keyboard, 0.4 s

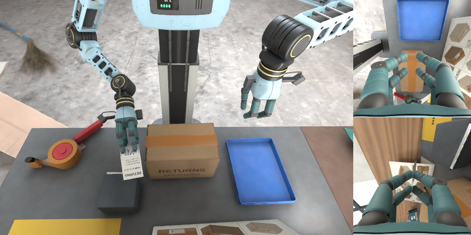R -142 536 293, 17 30 -94, -1 95 30, 0, tips 18 -4 130, 19 6 130, -19 5 130, -19 -6 130. L 219 425 358, 1 100 0, 4 0 -100, 16, tips 19 16 131, 19 -17 131, -19 -16 131, -19 16 131. Base. Camera 739, 1 79 61, 100 -1 0

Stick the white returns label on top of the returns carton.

R> d95 r36 w7 k5 q22 l2 L> a12 f11 w9 x1
